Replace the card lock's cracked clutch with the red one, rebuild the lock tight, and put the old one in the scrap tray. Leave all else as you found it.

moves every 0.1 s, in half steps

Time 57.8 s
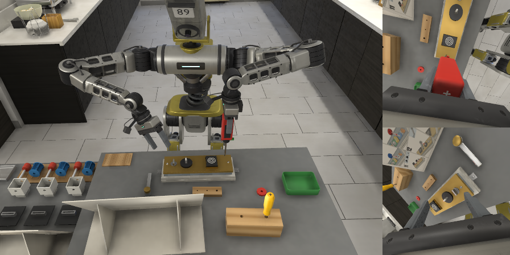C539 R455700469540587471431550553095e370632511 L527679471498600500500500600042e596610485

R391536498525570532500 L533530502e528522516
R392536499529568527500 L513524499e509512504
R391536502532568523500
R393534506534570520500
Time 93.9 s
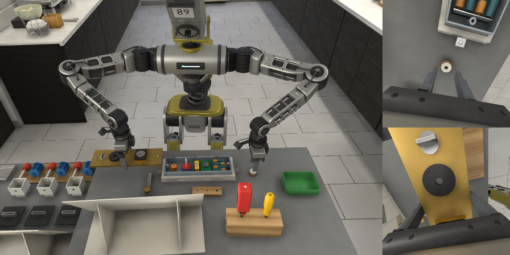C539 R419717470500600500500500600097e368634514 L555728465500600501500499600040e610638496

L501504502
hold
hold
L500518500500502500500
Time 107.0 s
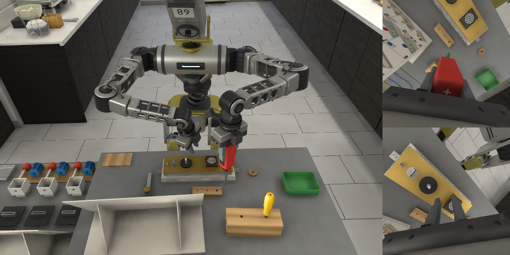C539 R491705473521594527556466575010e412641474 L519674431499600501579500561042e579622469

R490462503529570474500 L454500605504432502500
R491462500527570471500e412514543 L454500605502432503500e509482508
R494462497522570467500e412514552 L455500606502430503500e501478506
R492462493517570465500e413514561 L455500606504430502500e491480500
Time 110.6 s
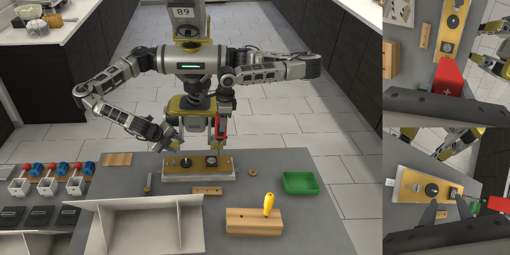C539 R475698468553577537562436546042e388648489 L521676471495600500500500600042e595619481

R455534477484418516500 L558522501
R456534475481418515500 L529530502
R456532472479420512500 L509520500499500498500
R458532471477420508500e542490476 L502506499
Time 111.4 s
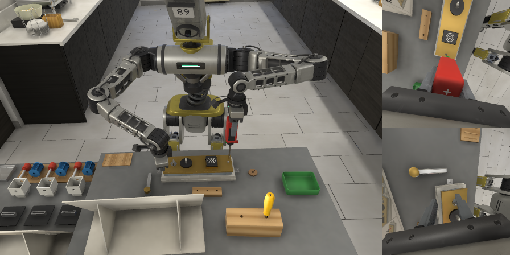C539 R456712455490594534474465590042e404645478 L530682471496600500500500600042e602624487

R466530464480420489500
R467530466481420488500
R470530467485420486500e473496513
R472530467486420483500
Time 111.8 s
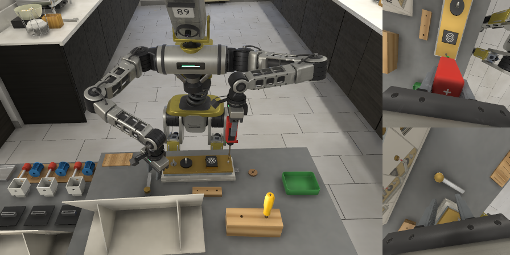C539 R449718448486598512423481561042e399646481 L530682471496600500500500600042e602624487

R472530467488420479500
R474528471493422479500
R479522475495436482500
R485516481498452488500
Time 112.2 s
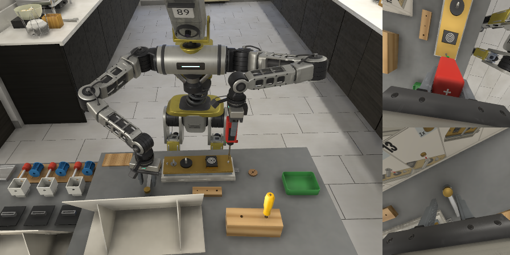C539 R443724442497600500401497512042e392648486 L529682471496600500500500600042e602624487

R492510491499474494500 L501498502
hold
R500500500500498500500
hold
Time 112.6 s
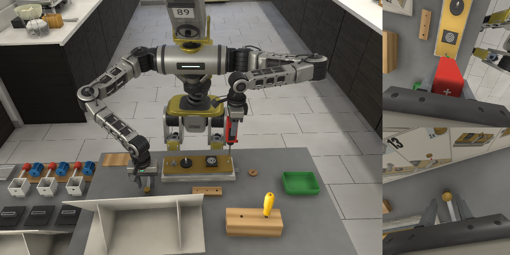C539 R442726440500600500400500500042e391649487 L530682471496600500500500600042e602624487

hold
R498514504 L496508498e495496496
R496530505500498500500 L493516495e492500491
R495542503 L495518496e496506493
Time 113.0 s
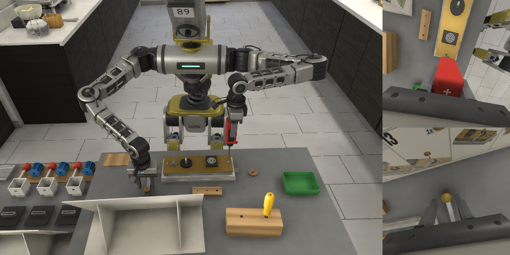C539 R442729441500600500400500499042e392650487 L529684471496600500500500600042e601624486

R498546501500498500500 L499518498e498508497
R500538500 L500518500e499506498
R500526500 L500524500e499508498
R502514499 L502526499
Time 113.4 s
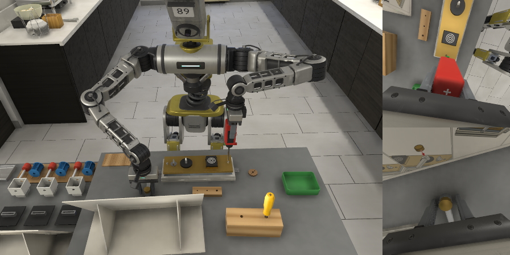C539 R441737441500600500400500498042e393654487 L529685471497600500500500600042e601624485

hold
hold
R499500498500500500460
R499500498500500500460
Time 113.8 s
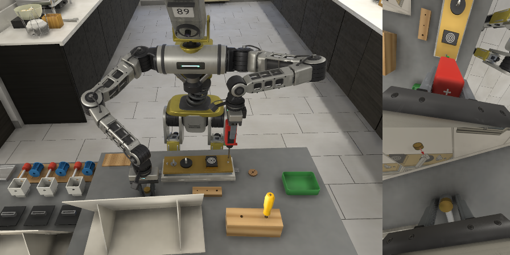C539 R441737441500600500400500498030e393654487 L529685470497600500500500600042e601624485

R501500497500500500470
hold
hold
L500522500
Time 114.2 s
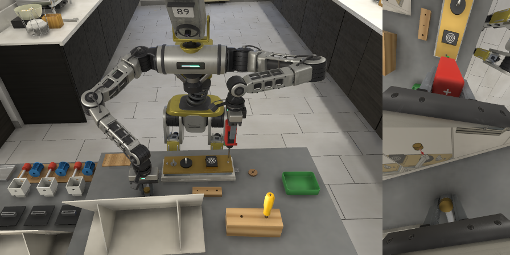C539 R441737441500600500400500498027e393654487 L529685470497600500500500600042e601624485

hold
L499522498
hold
L500524500
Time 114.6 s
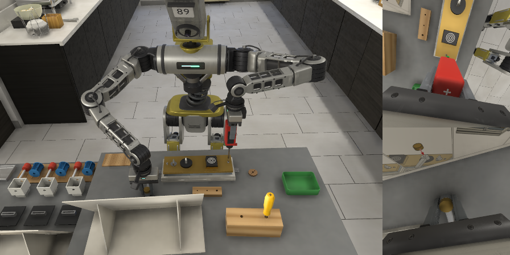C539 R441737441500600500400500498027e393654487 L529686470497600500500500600042e601624485

hold
hold
hold
hold
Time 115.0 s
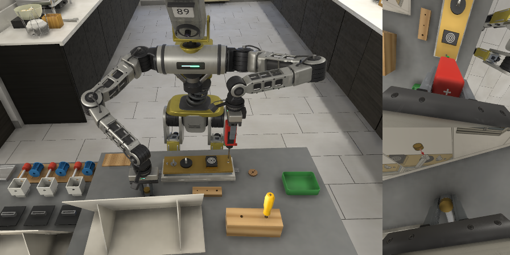C539 R441737441500600500400500498027e393654487 L529686471497600500500500600042e601624485

L499524498
hold
R499500498 L500524500
hold
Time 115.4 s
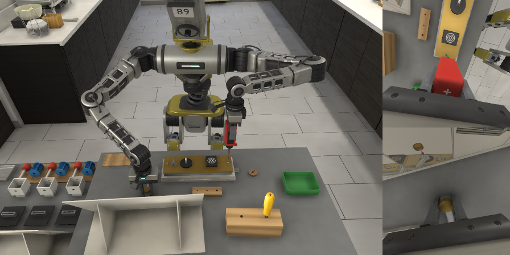C539 R441737441500600500400500498027e393654487 L529686470497600500500500600042e601624485

hold
hold
L500524500
hold
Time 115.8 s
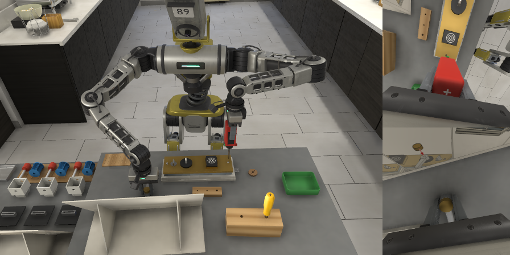C539 R441737441500600500400500498027e393654487 L529686470497600500499500600042e601624485

hold
hold
hold
hold
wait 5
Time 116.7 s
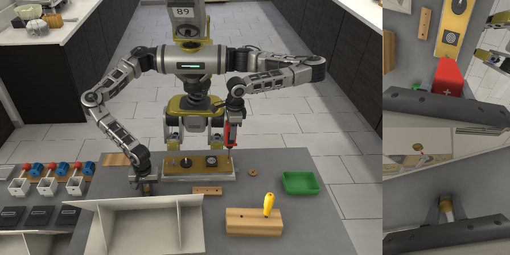C539 R441737441500600500400500498027e393654487 L529686471497600500498500600042e601625485

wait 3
R501500497
hold
hold
R501500497 L500510500
L500502500499502503500
L500500500499496503500
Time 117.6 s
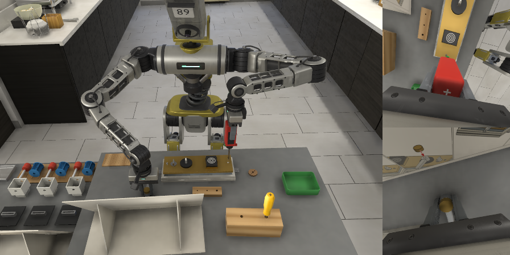C539 R441737441500600500400500498027e393654487 L529686470497600500499500600042e601625485

L500496500499490503500
L497476499
L493452499
L470436501
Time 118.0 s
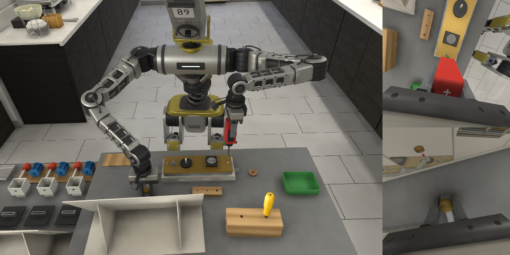C539 R441737441500600500400500498027e393654487 L528681470496600500494500600042e601623486

L444434499
L417454499e424454447
L401480499500502500500e404460440
L393494498e396472442
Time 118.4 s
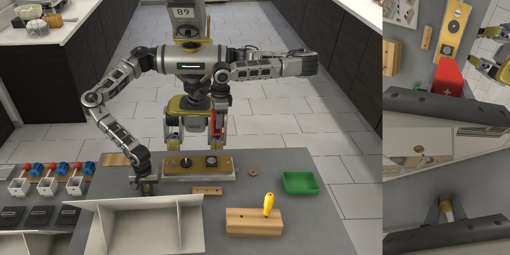C539 R441737441500600500400500498027e393654487 L512672471496600500495500600042e586614476

L393496498500502500500
L392498499
L392498499498502501500
L393498498499504503500
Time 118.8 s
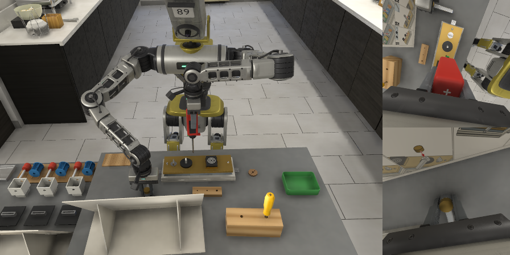C539 R441737441500600500400500498027e393654487 L488671471497600500496500600042e562611467

L395500497
L400516497
L409534498498502501500e408512497
L442548499
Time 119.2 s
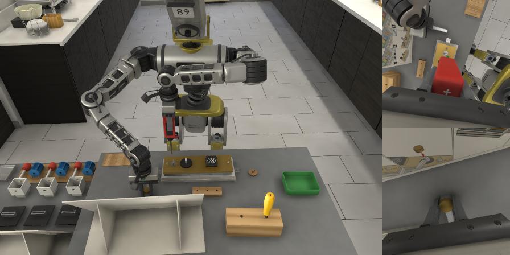C539 R441737441500600500400500498027e393654487 L466675471497600500498500600042e540612465

L476550498
L496532498
hold
L500498500
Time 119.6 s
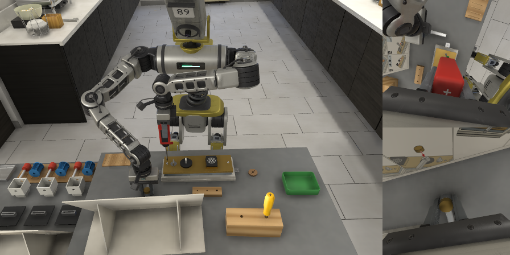C539 R441737441500600500400500498027e393654487 L463682471496600500499500600042e536616464

hold
L499500498
L496508498
L494516497
L496518498
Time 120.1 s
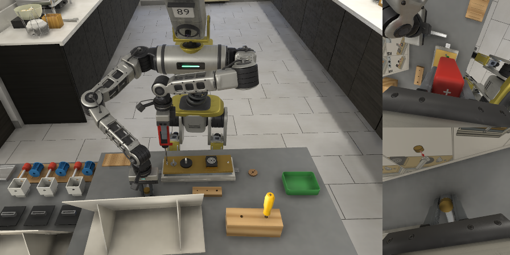C539 R441737441500600500400500498027e393654487 L462684471496600500499500600042e535617464

L499518498
L500518500
L500526500
hold
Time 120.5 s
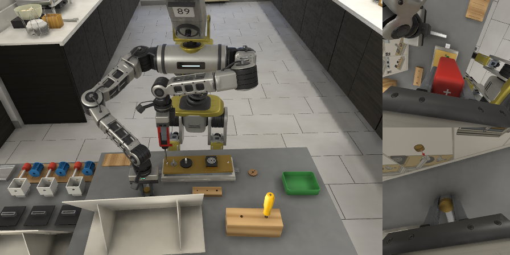C539 R442737441500600500400500498027e393654487 L462685471496600500498500600042e535618464

L501528497
hold
hold
L497528499
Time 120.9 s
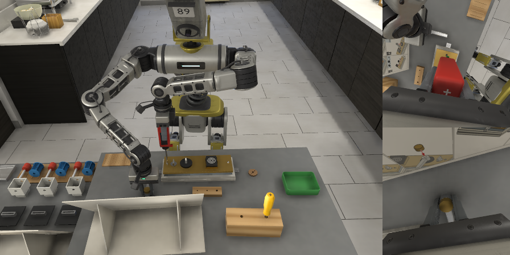C539 R442737441500600500400500498027e393654487 L462685471497600499498501600042e534617464

hold
L501528497
hold
L497528499
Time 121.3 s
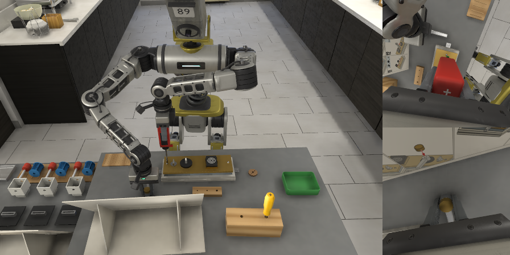C539 R442737441500600500400500498027e393654487 L462685470497600499498501600042e534618464

hold
L501528497
L498530497
hold
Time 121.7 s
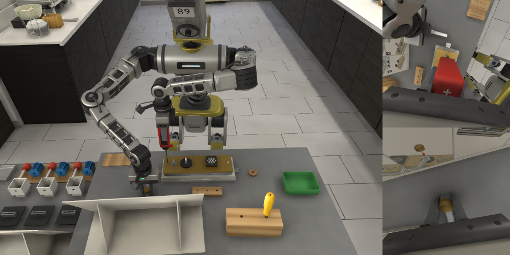C539 R442737441500600500400500498027e393654487 L462685470497600499498501600042e534618464

hold
hold
L500530496
hold
